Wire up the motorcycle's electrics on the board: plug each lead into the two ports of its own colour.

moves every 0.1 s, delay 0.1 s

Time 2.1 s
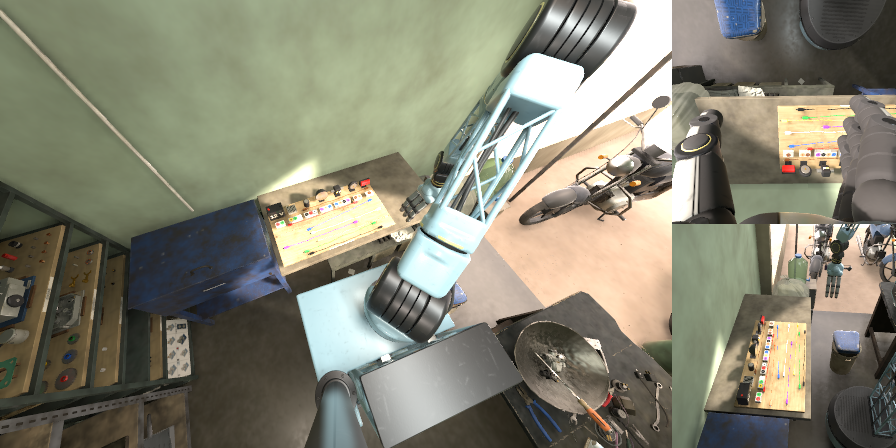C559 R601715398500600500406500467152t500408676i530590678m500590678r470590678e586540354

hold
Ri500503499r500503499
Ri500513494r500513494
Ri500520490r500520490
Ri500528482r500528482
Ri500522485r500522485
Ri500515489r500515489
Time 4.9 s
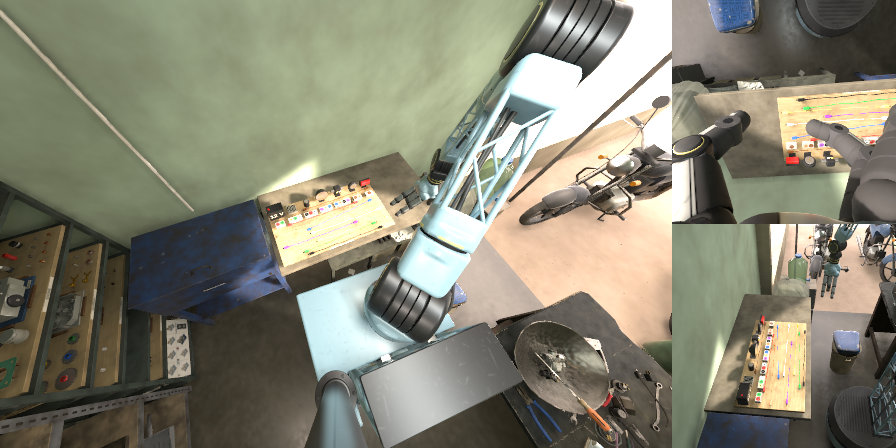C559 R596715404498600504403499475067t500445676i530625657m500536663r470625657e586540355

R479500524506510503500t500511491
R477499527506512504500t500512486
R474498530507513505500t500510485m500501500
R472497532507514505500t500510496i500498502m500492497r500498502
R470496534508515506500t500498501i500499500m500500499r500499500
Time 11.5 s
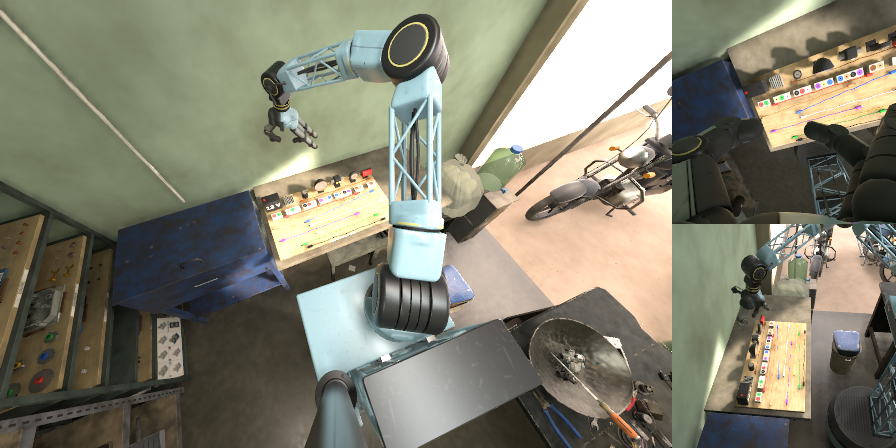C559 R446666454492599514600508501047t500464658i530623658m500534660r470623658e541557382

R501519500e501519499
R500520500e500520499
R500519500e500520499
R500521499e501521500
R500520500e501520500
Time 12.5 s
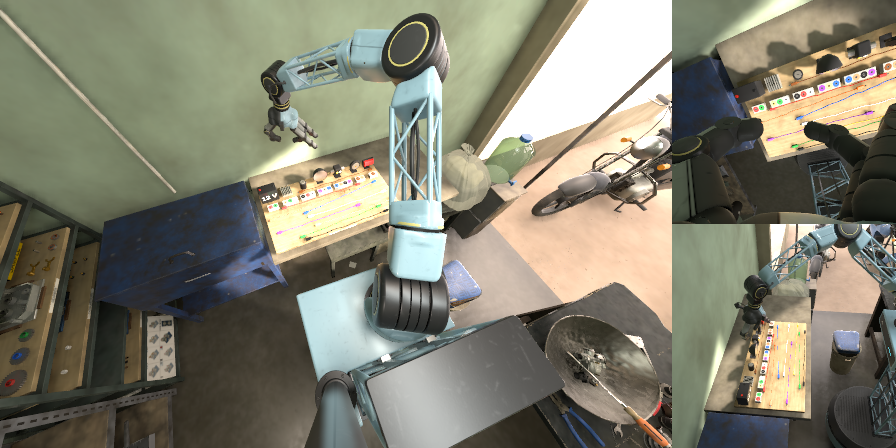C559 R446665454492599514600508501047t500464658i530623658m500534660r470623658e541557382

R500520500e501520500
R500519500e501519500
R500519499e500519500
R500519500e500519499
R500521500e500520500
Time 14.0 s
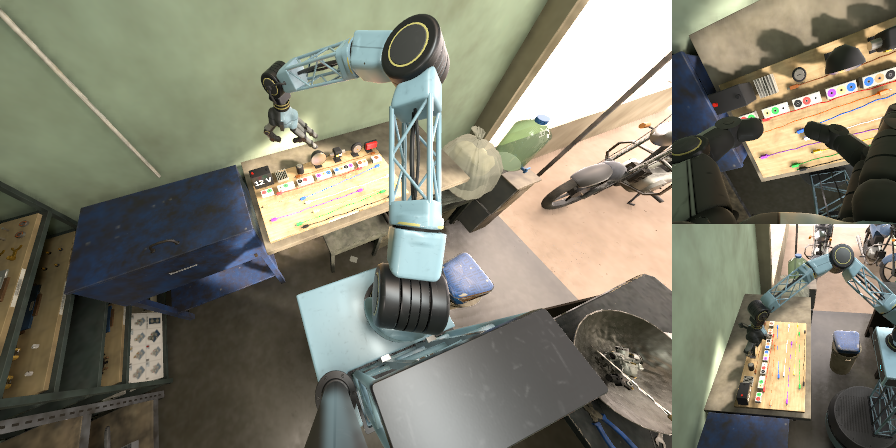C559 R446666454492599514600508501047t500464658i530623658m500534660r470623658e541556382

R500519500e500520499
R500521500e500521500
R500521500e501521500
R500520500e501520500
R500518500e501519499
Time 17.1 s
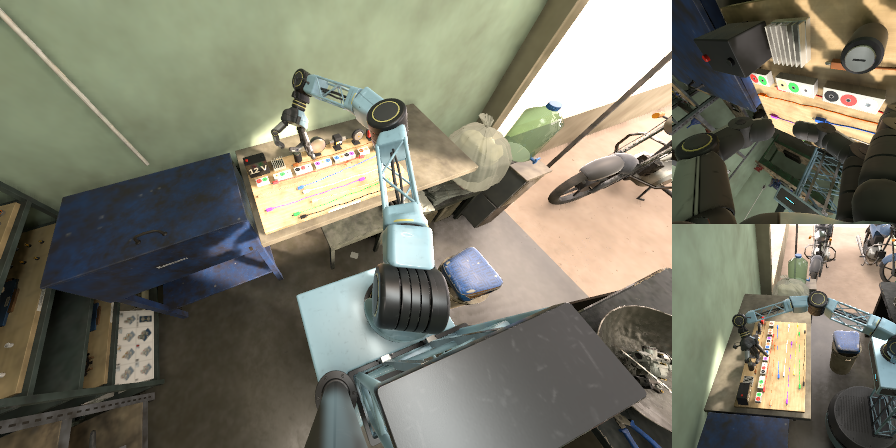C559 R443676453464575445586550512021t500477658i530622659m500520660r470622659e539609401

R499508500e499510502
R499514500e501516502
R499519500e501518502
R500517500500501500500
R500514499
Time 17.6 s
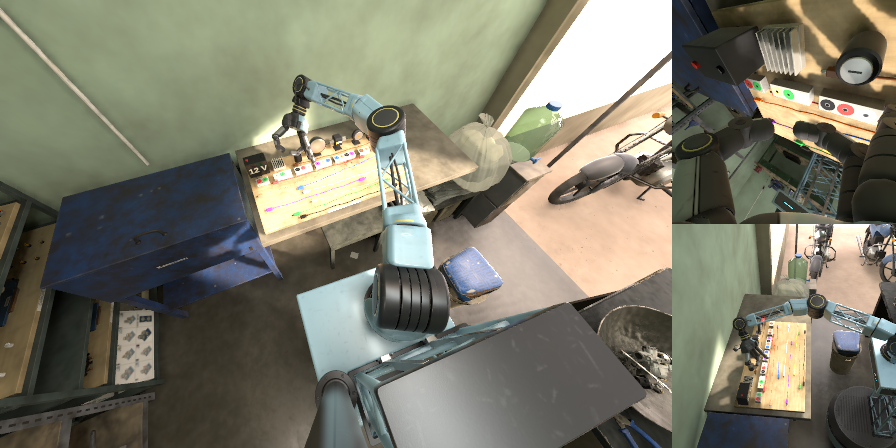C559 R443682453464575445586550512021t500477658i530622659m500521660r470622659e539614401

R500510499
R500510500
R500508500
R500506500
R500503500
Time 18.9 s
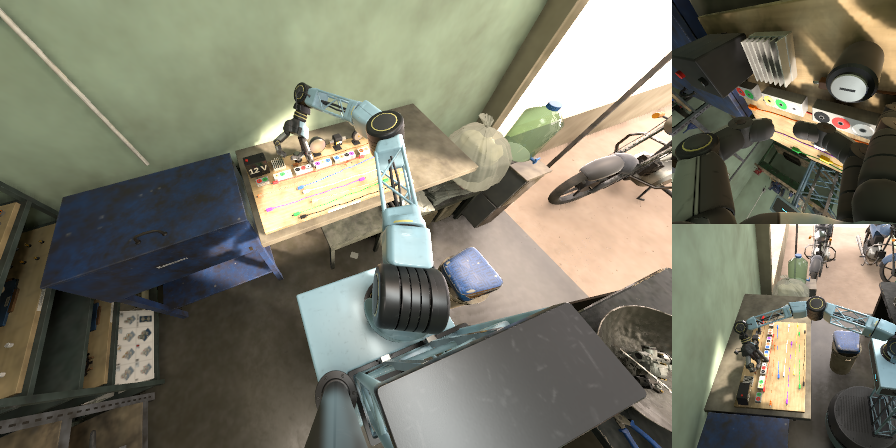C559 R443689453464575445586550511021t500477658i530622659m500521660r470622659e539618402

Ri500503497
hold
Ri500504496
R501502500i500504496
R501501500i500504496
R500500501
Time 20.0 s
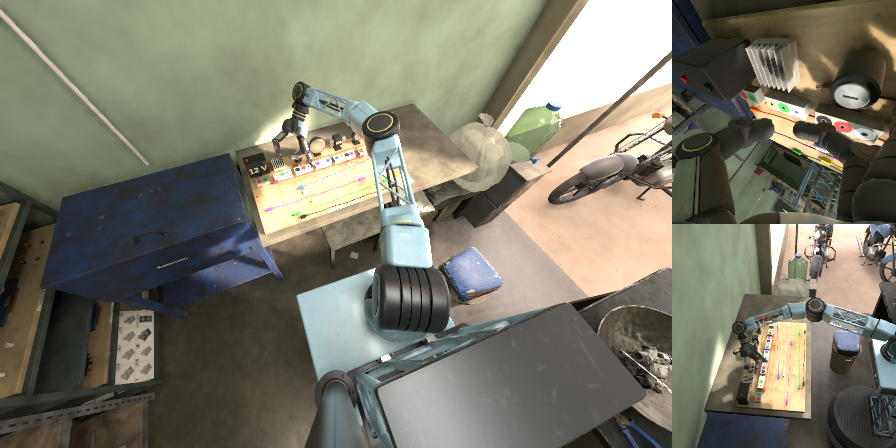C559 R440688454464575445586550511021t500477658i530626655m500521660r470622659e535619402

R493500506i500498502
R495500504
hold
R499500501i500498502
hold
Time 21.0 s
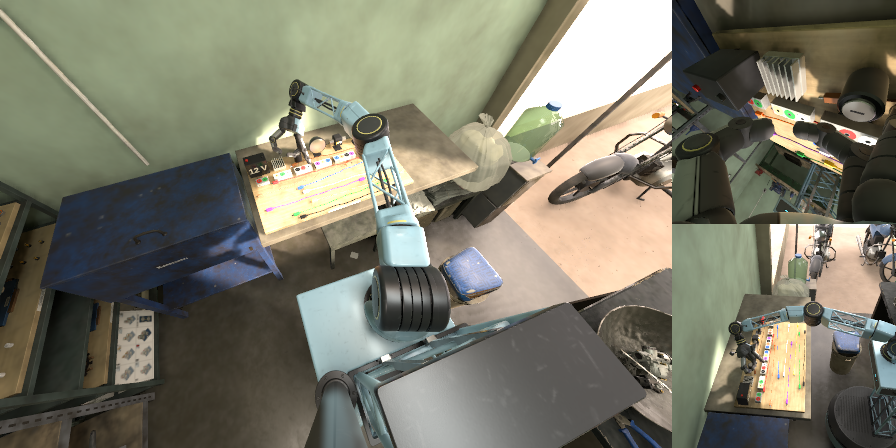C559 R437688457464575445586550511021t500477658i530624657m500521660r470622659e528621401

R500478499i500500499
R500471500500502498500i500501499
R500469500501504494500
R502473500502508490500i500504496
R503480501503513486500i500503497
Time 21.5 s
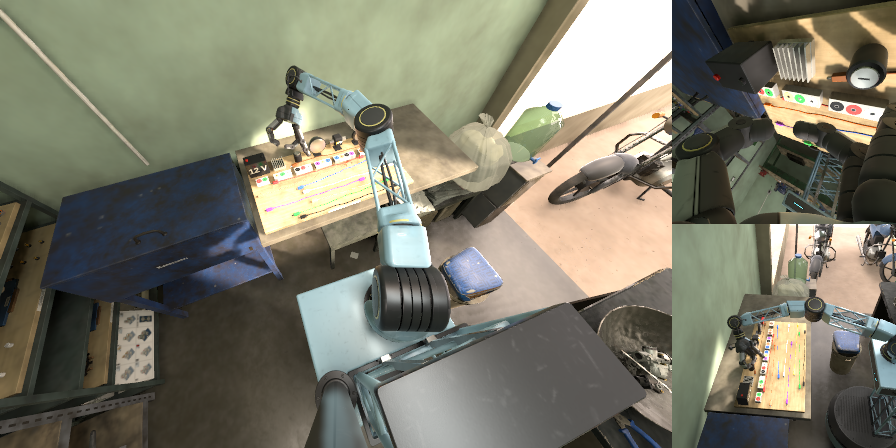C559 R437674457466578447589544507021t500477658i530622659m500521660r470622659e529613401

R505490502504517482500i500503497
R506499503504520480500i500504496
R508504505505521480500i500504496
R510507506507522481500
R512509507508523482500e498470493
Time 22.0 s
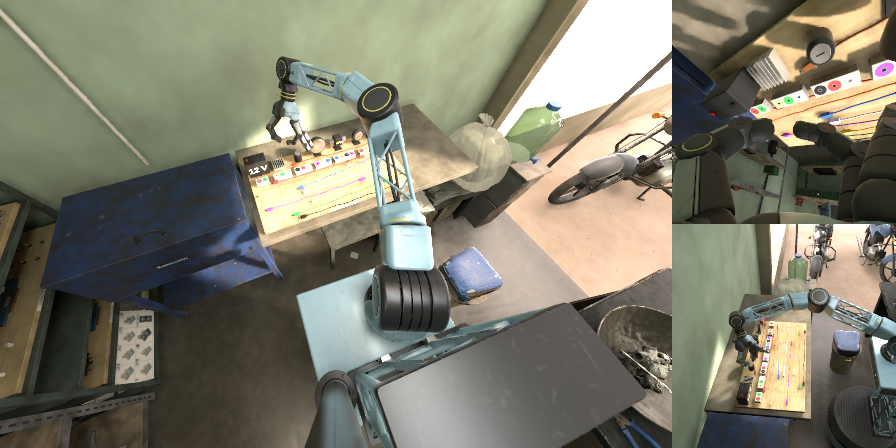C559 R441672460480591464596512476021t500477658i530622659m500521660r470622659e531597399

R514511507509523482500i500503497
R514512508510524484500
R514514508510524485500
R515514508511524486500i500503497
R514516508512524487500
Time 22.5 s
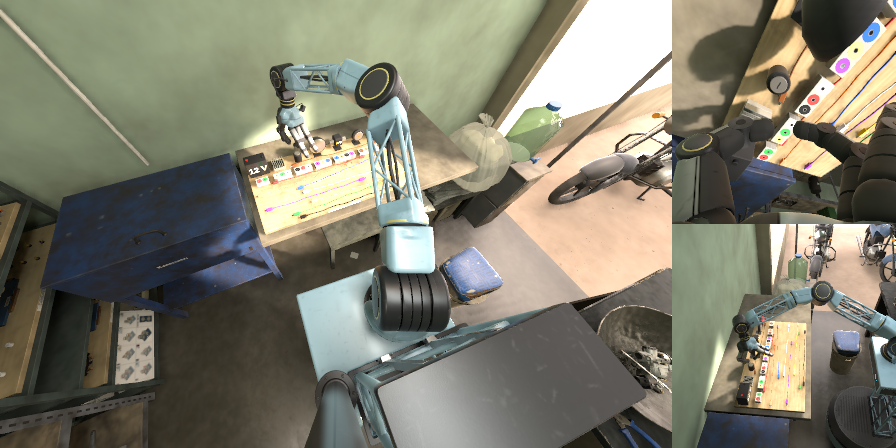C559 R449680464498599485576492435021t500477658i530621660m500521660r470622659e529583395

R515516508513524488500
R515517509513523490500
R514518509511518492500i500503497
R514517509509513494500
R511515507506508497500
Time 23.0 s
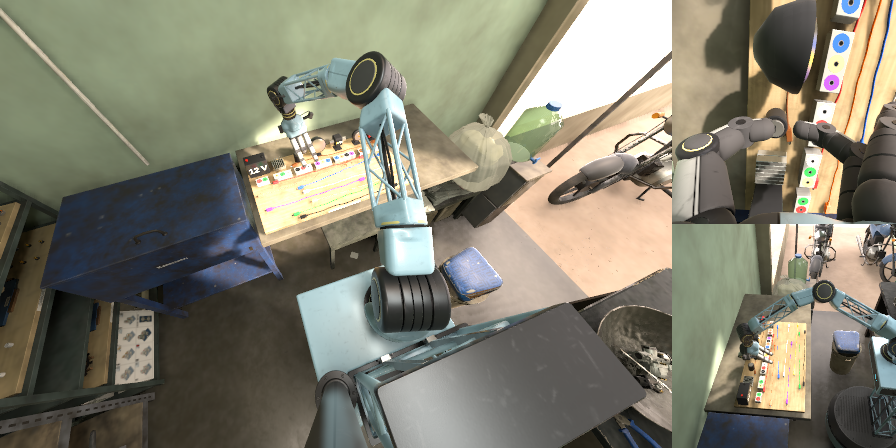C559 R458689470515599504543498410021t500477658i530620661m500521660r470622659e523576391

R508511504i500503497
R505506502501501499500
Ri500503497
Ri500503497
Ri500506494
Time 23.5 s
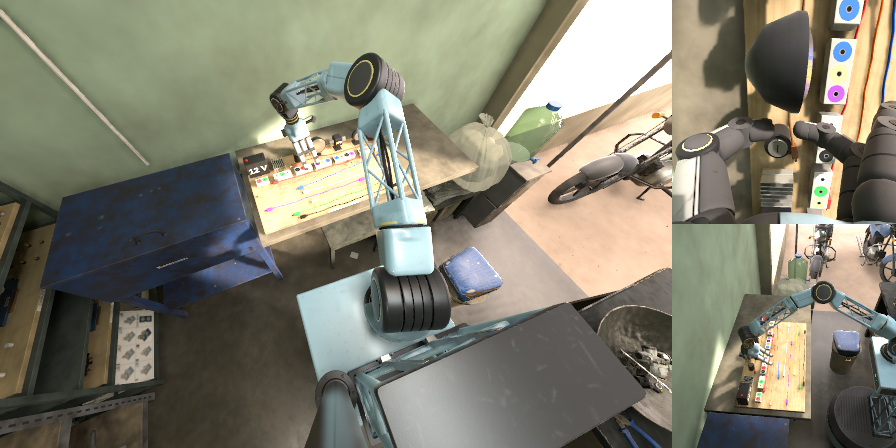C559 R461693471518598508538500407021t500477658i530618663m500521660r470622659e522576391

R500500500
R500503500
R500507499
R500513499
R500517499
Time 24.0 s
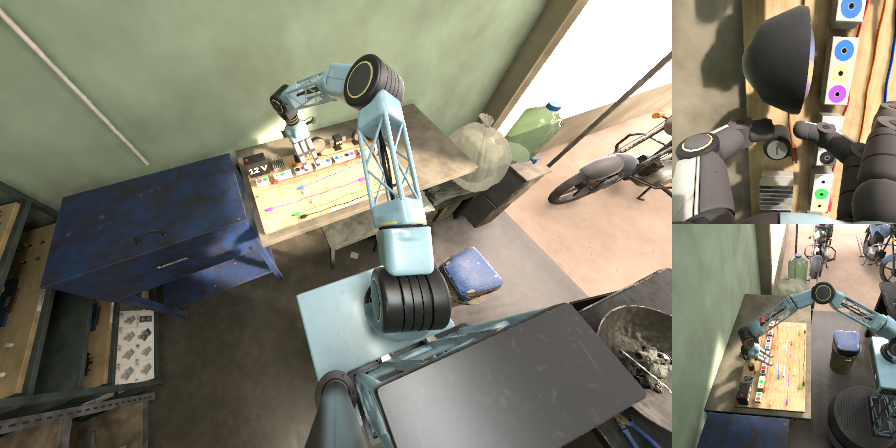C559 R461695471518598508538500407021t500477658i530619662m500521660r470622659e522577392

R500520500
R501521500
R501518500
R500513500
R499508500
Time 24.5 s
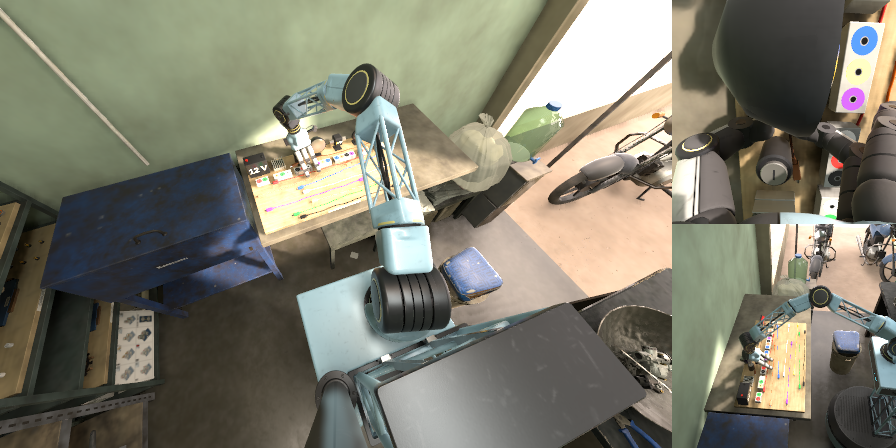C559 R461705471518598507538500407020t500477658i530619662m500520660r470622659e521583394

R500506499
Rr500502498
Rm500503502r500502498
Rm500504502r500503497
Rm500505502
Rt500502500m500501502
Rt500506500m500497501r500502498
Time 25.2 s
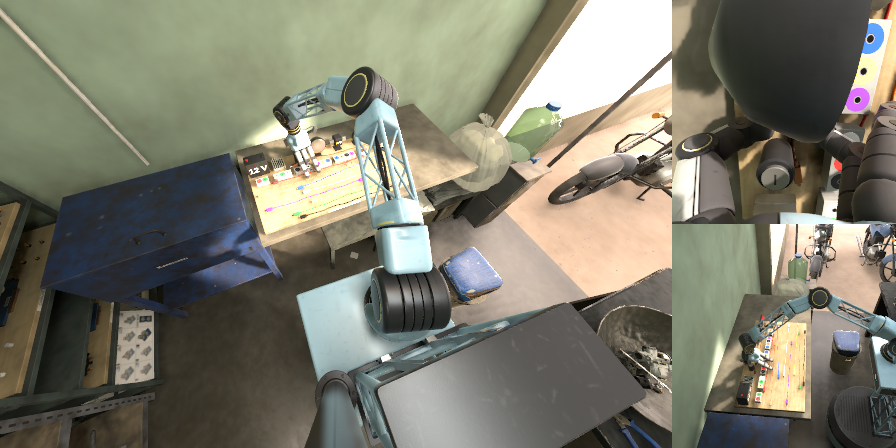C559 R461706471518598506538499407019t500477658i530619662m500519659r470623659e520585394

hold
Rt500505500m500496501
Rt500504500m500495500
Rt500504500m500495500
Rt500504500m500494500
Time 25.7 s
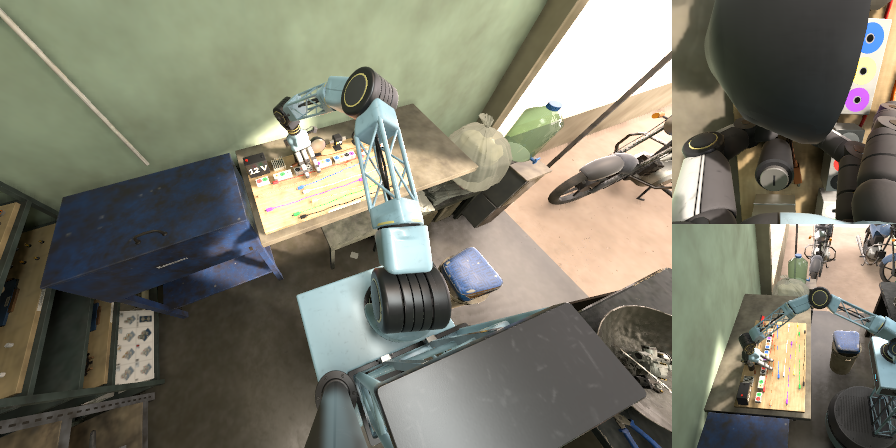C559 R461707471518598506538499407009t500483658i530619662m500515660r470623659e521585394

Rt500504500m500500499
Rt500504499m500500499
Rt500504499
Rt500504500
Rt500504500
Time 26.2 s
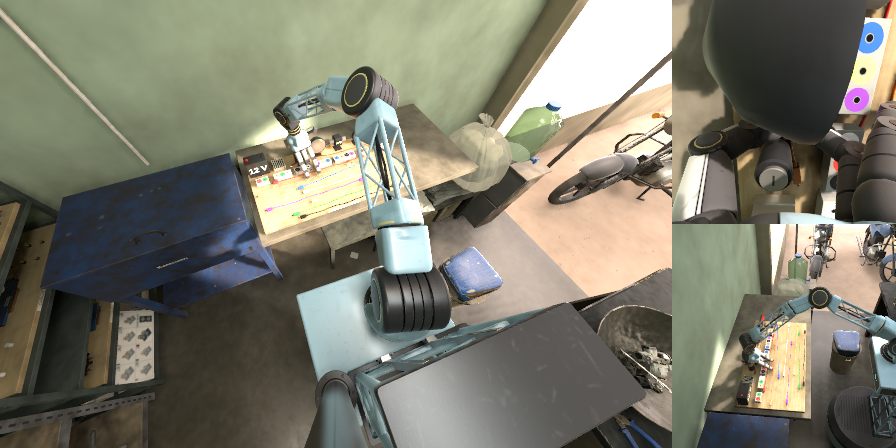C559 R461707471518598506538499407003t500488658i530619662m500514660r470623658e521584394

Rt500504500
Rt500504500
Rt500504500
Rt500500499m500498499r500501499
Rt500502498i500503497m500493497r500499501
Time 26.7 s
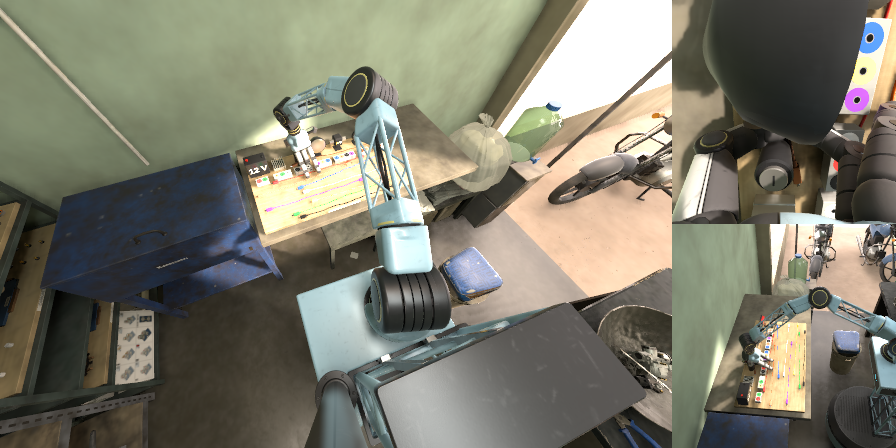C559 R461707471518598506538499407000t500493658i530619662m500514660r470623658e521584394

Rt500505496i500499500m500488495r500495504
Rt500507495i500496503m500487493r500491507
Ri500495504m500488494
Ri500496503r500493506
R499499501i500497502r500492506
R499496501t500507495m500488493
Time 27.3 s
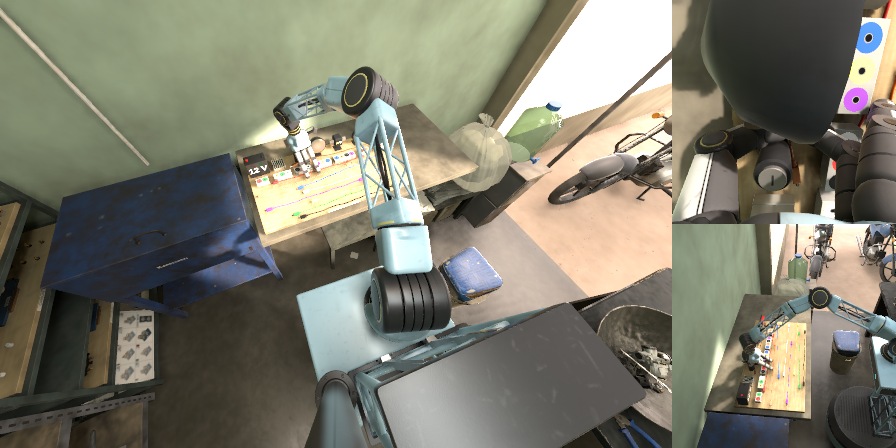C559 R461707471518598506538499407000t500493657i530611668m500511659r470623659e521584394

R500491500i500498501
R500486500i500497502r500492506
R500480501i500496502r500492505
R500475501t500505497i500496502m500491496r500492505
R500471499t500503498i500497502m500495497r500492505
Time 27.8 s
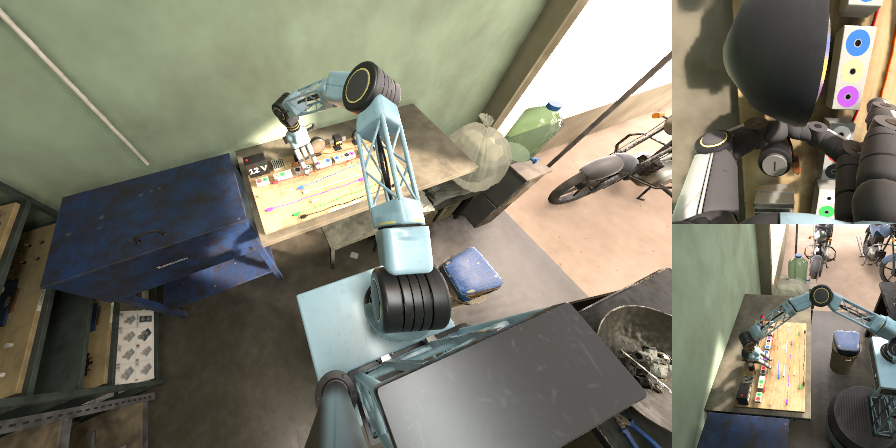C559 R461701471518598507538500407000t500493658i530607671m500511659r470613666e522580393

R499468495i500496502r500492505
R496469486499500501500i500496502r500492505
R493473477497499501500i500498501r500492504
R490481468496499502500i500498501r500492504
R487488461496499502500t500504498i500498501m500494497r500494503
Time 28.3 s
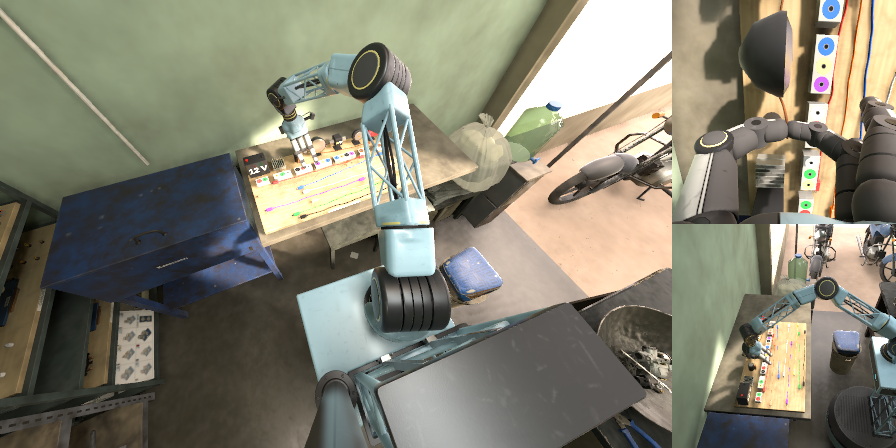C559 R459685465517598506539499408000t500493658i530601674m500512660r470601673e524569389

R487495457496498502500t500503498e502481490
R486499456495498502500t500504497m500493496
R486502456495499503500t500505497i500498500m500492496
R486505456495499503500t500506496m500491495
R487507456495499502500i500498501m500489494
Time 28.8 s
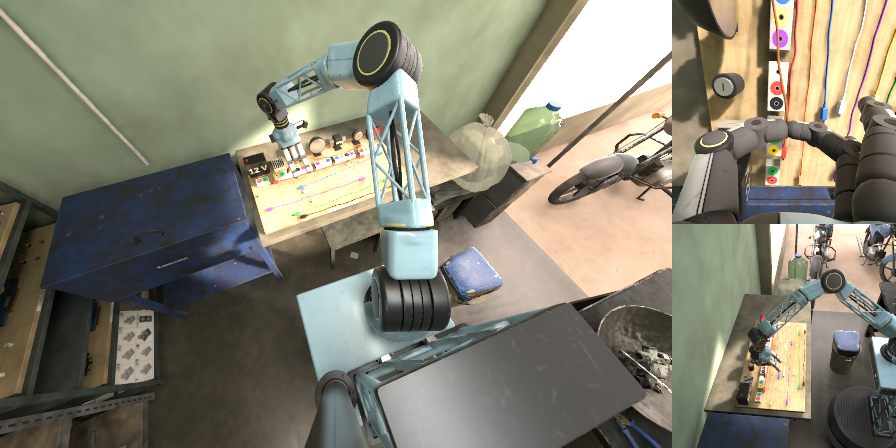C559 R452682442512599500541495409000t500493658i530598675m500511660r470595676e527559383

R486509457495499502500i500497501m500491495
R486511457495498502500m500489494
R487512459495498502500t500507495m500488493
R490514464495499502500t500508495
R494515470496499502500
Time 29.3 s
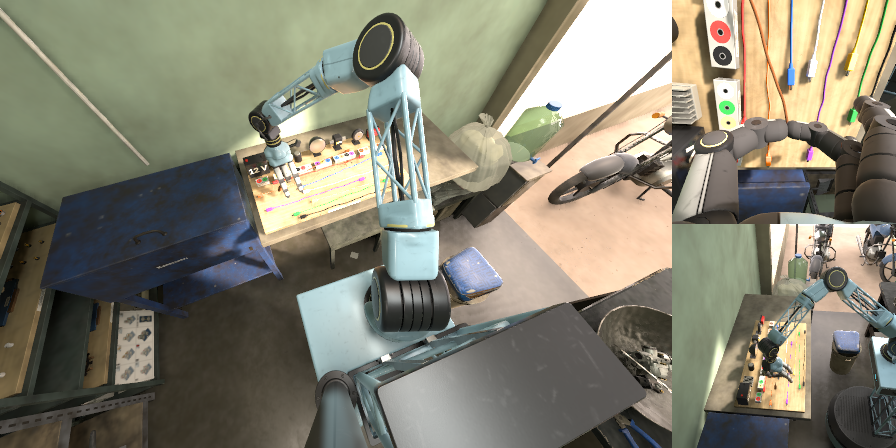C559 R444687419509599492544489411000t500493658i530594676m500511660r470595676e526556381

R502517482497499502500
R508519492498499501500t500506496m500489494r500499500
R513521501t500504497m500493496
R515520506t500503498m500494497
R513517507
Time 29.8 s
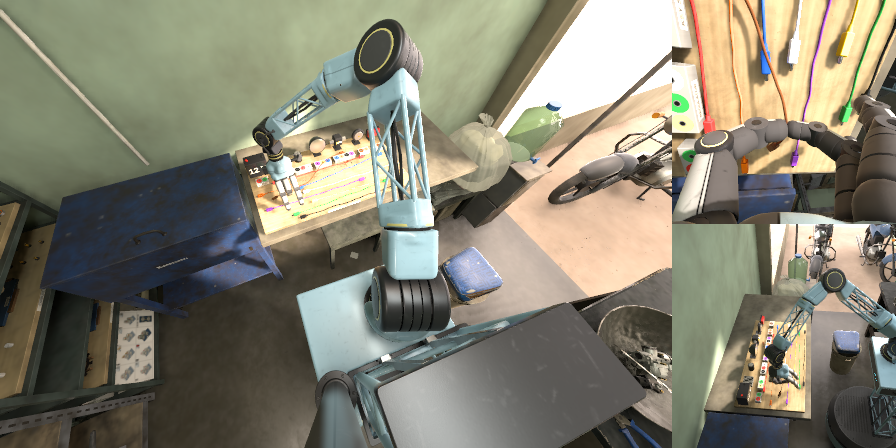C559 R445697410507599488546486412000t500493658i530594676m500511660r470594676e527560384

R511515506
R506511504
R503506502
hold
Rt500504497m500493496
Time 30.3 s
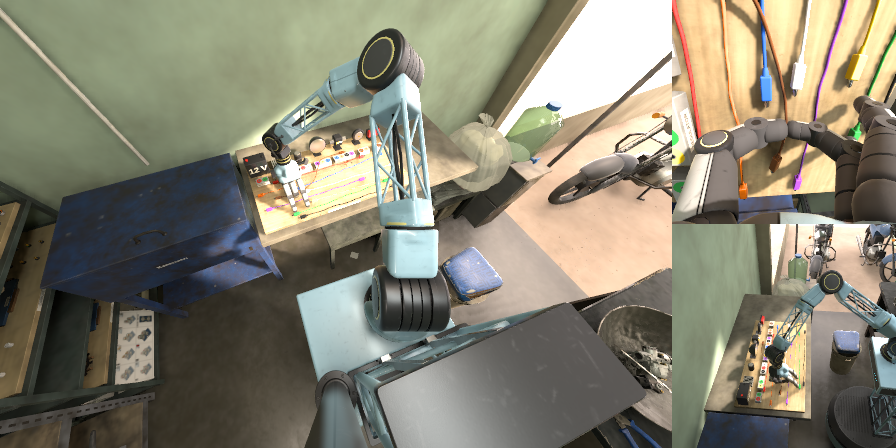C559 R450704413507599488545486412000t500493658i530594676m500511660r470595676e529564386

Rt500503498m500494497
Rt500504498
Rt500503498m500495497r500500501
Rt500499499i500508496m500498498r500507497
Rt500492500i500520489m500503500r500513493
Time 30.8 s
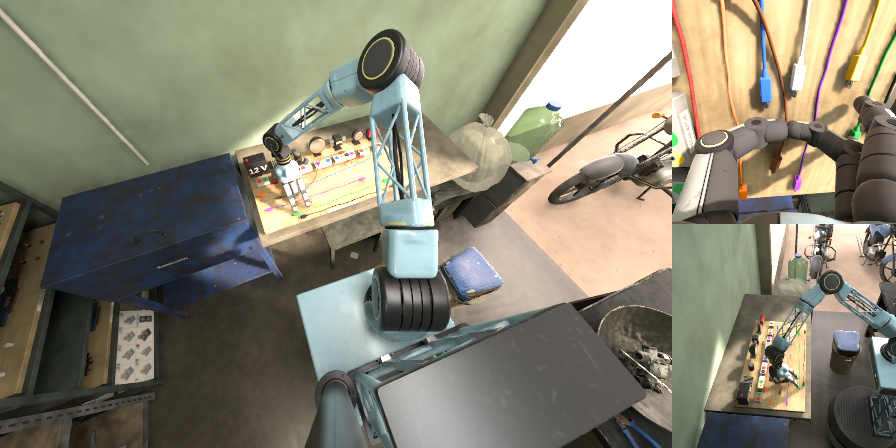C559 R450704413507599488545486412000t500493658i530594676m500511660r470596676e529564386

Rt500487500i500524486m500507500r500518490
Rt500488500i500520487r500517489
Ri500513490r500516489
Ri500508493r500510492
Rr500508493
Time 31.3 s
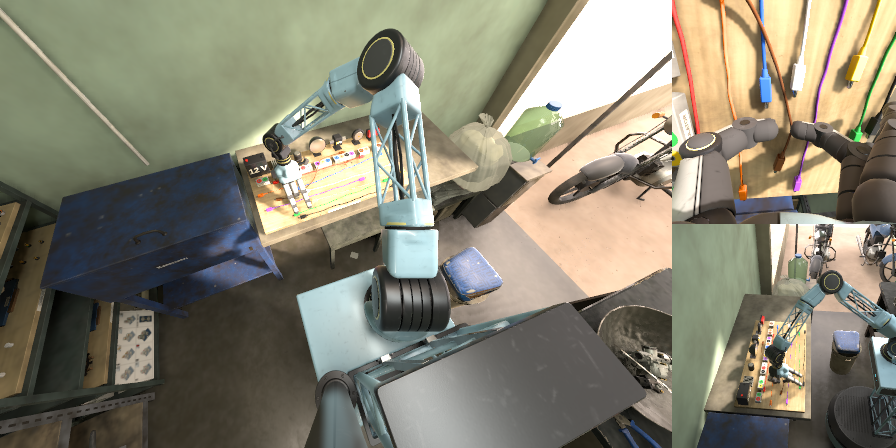C559 R450705413507599488545486412014t500480658i530621660m500518660r470619662e529564386

Ri500502498m500501500
R500497500
R500493500t500498500m500502500
R499487499500501501500
R496482498500502501500
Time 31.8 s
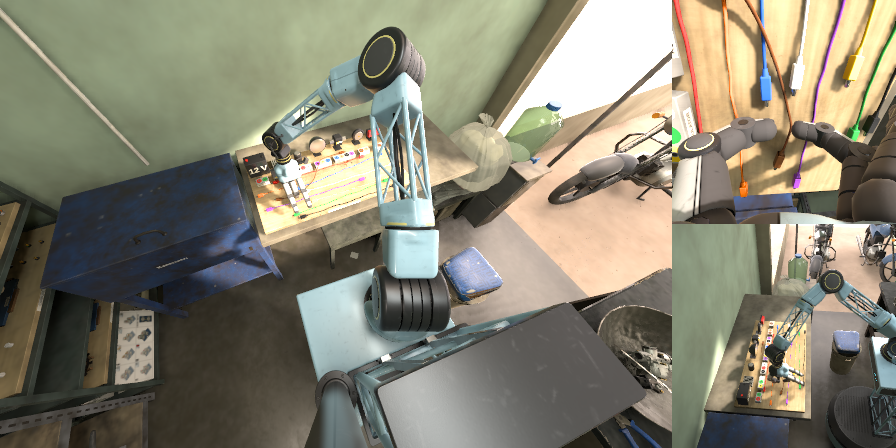C559 R450703413506599488545486412017t500479657i530624657m500519660r470624657e529563385

R489478494502505502500m500501500
R481477490503510504500
R474479487504513506500
R473484487505514506500
R478491489504511505500
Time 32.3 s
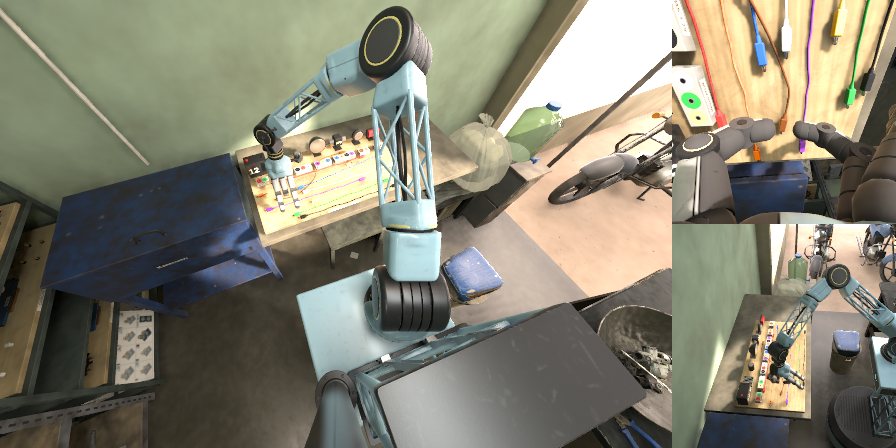C559 R441691408498600493531494405020t500478657i530624657m500521660r470624657e529554380

R486495493502507503500
R494498497
R498499499500501501500
R500500500
hold
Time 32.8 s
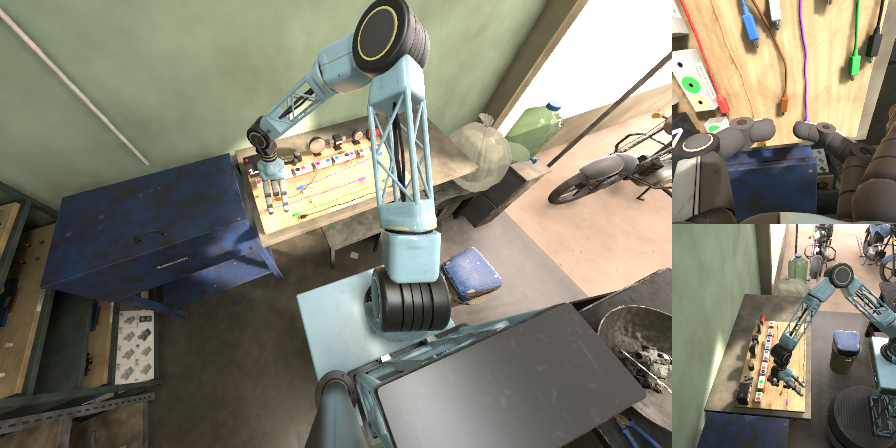C559 R435689406493600497522498402020t500478657i530624657m500521660r470624657e525549376

hold
hold
R503494500501500497500
R506487501501500494500
R510480502502499492500
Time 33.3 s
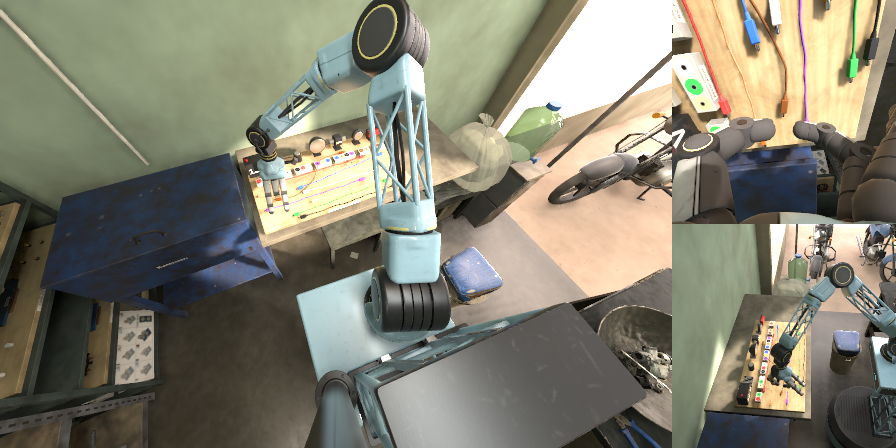C559 R436688406496600498522498402020t500478657i530624657m500521660r470624657e525548375

R513478503502499491500
R512481502502500491500
R509486502502500493500
R505492502
hold
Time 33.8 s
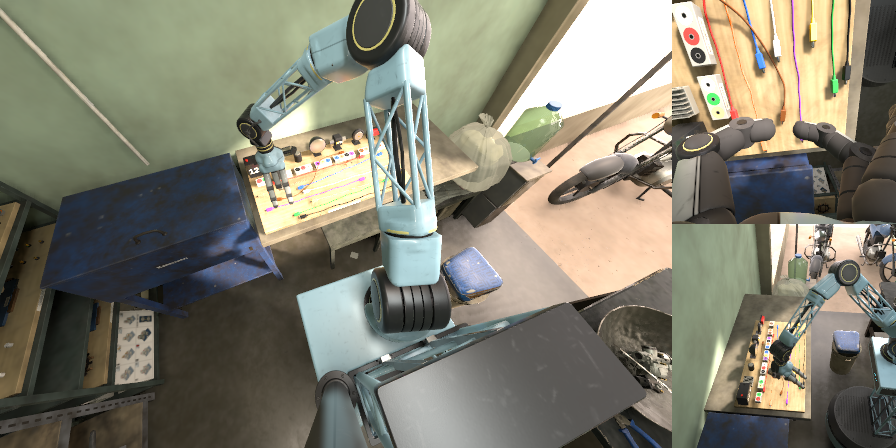C559 R442678408510600501522499403020t500478657i530624657m500521660r470624657e522541369

hold
hold
R500502499499501502500
R499506499498501506500
R496515499497501513500
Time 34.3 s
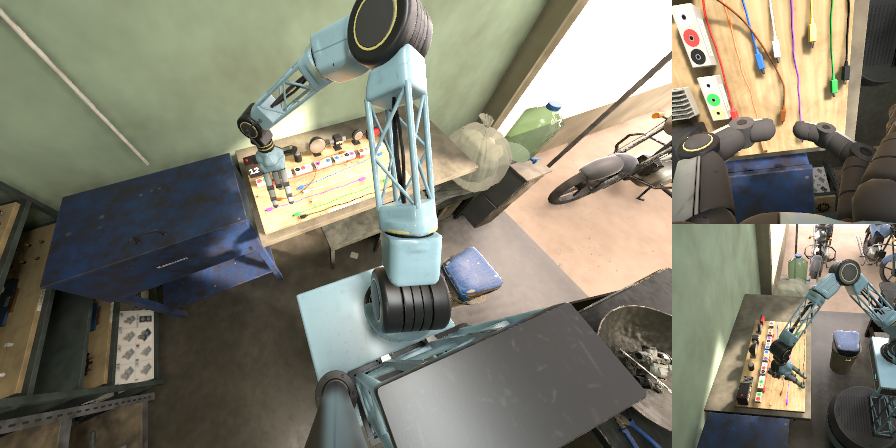C559 R442679407508600500522498402020t500478657i530624657m500521660r470624657e522542370

R493523498496501519500
R492533497495502523500
R490538496494502525500
R491538497495502523500
R493534498496501519500
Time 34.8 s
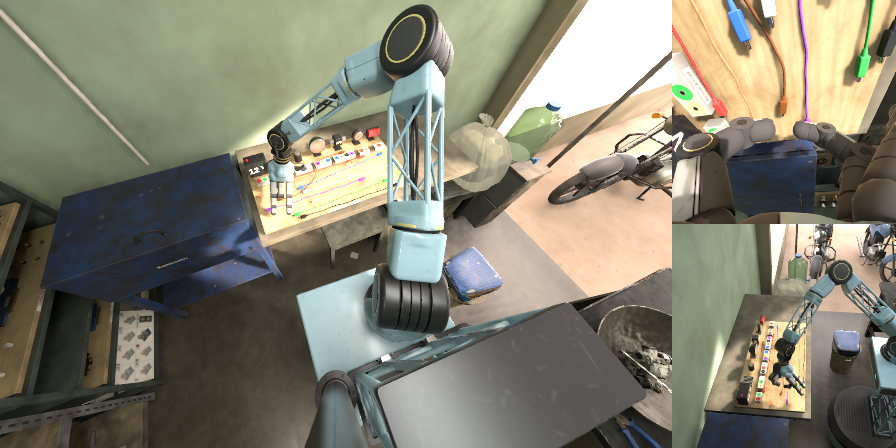C559 R436696405468594492519498402020t500478657i530625657m500521660r470624657e543558382

R496527498498500513500
R499521499499500508500
R500515499
R500511500
R500508500500500500500i500498502
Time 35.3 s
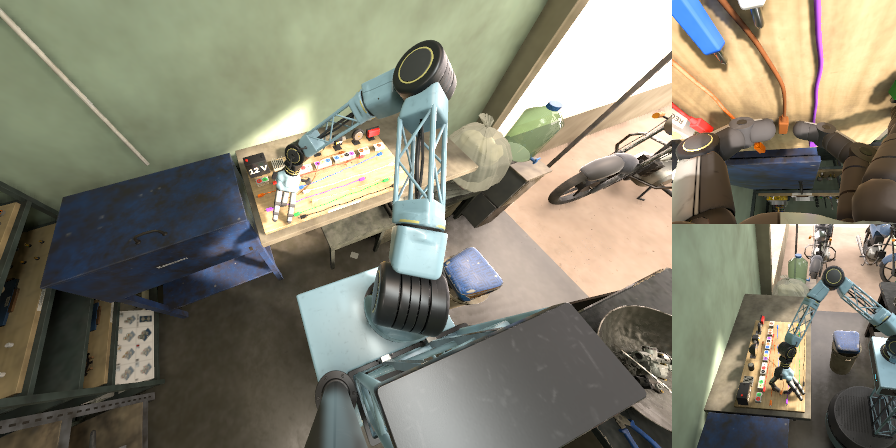C559 R435706405456589489519497402020t500478657i530626655m500521660r470624657e551570388

R500507499i500498502
Rt500499501
Ri500497503
Rt500498502i500496504
hold
Rt500500502m500498500
Rt500504501i500497502m500495500
Ri500498502
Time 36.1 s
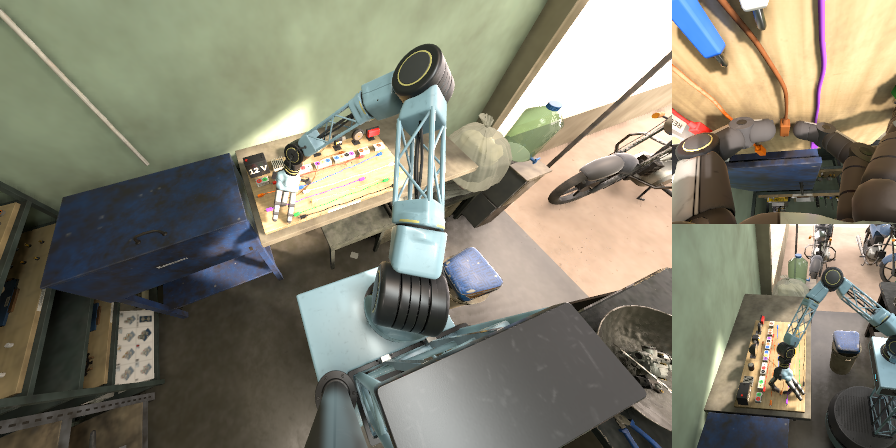C559 R435707405457589488519496402019t500478657i530627655m500520660r470624657e551572389

Rm500495500
R501506497t500503501m500495500
Rt500503501m500501500
Rt500504501m500501500
Rm500502500
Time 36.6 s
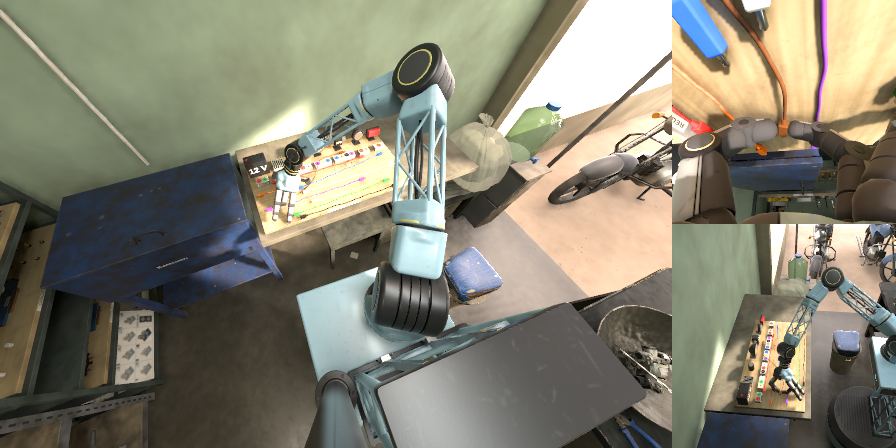C559 R435707406457589489518496402011t500480657i530628654m500514660r470624657e551571389

Rt500504500
Rt500504500
hold
Rt500504501
hold
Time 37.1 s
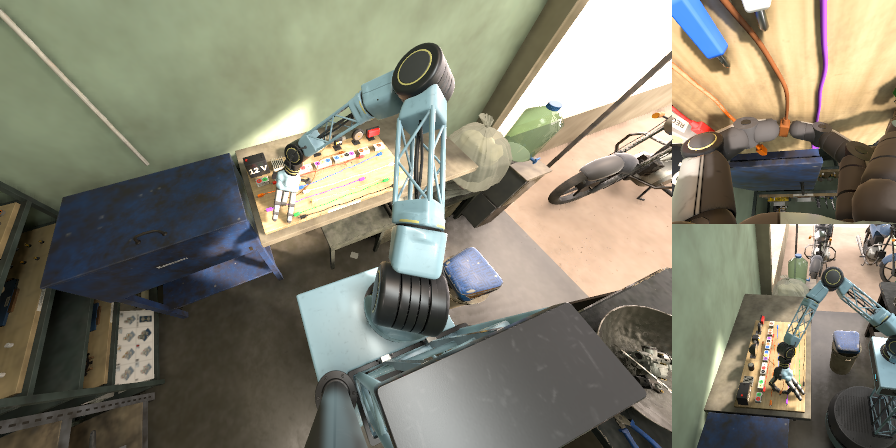C559 R435707406457589489518496402011t500482657i530628654m500516660r470624657e551571389

hold
Rt500502499i500496504m500494497r500499501
Rt500509495i500493506m500483491r500495505
Rt500515490i500492508m500474483r500493506
Rt500517490m500474482r500493506
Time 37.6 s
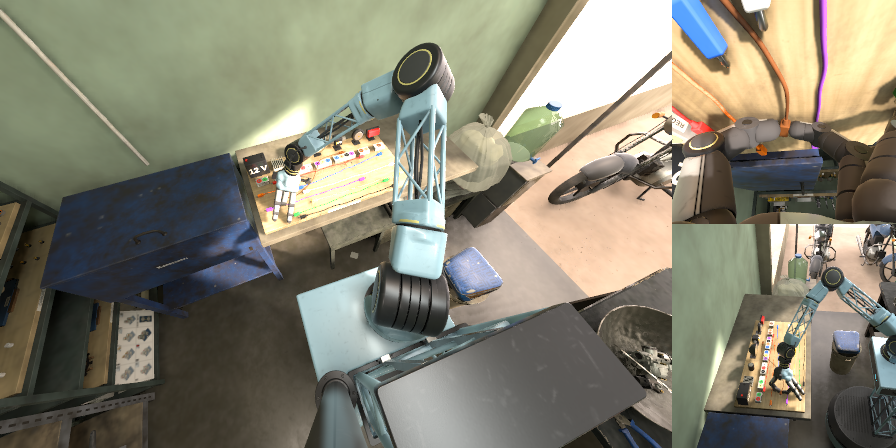C559 R435707406457589488518496402007t500484657i530628654m500514659r470624658e551571389

R500504498m500473482r500492506
R500501498r500492506
R500496499i500493506r500492506
R500489500i500493506r500492505
R500484500t500516490i500493506r500492505e500482491
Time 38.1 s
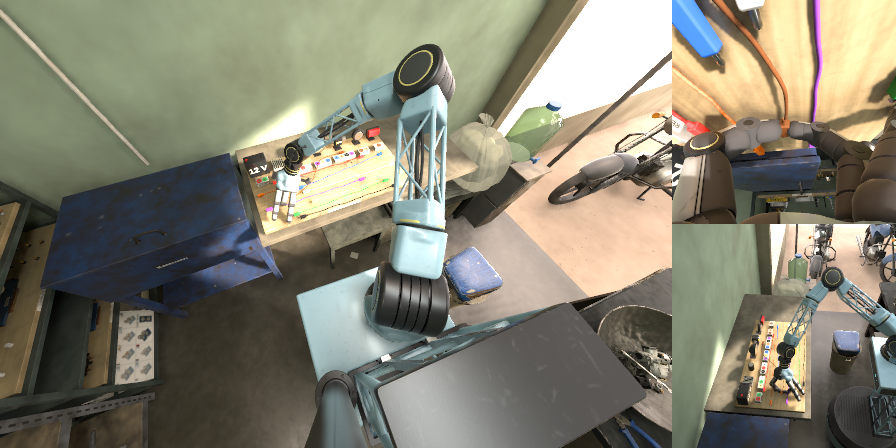C559 R435706405457589487519495402005t500485656i530624658m500514659r470612667e551572389

R500484499t500515491i500492506m500475483r500493504
R500488500t500512493i500492506m500479487r500492505
R500494501t500508496i500492506m500484491r500491505
Rt500506497i500492505m500487493
Ri500492505r500498501
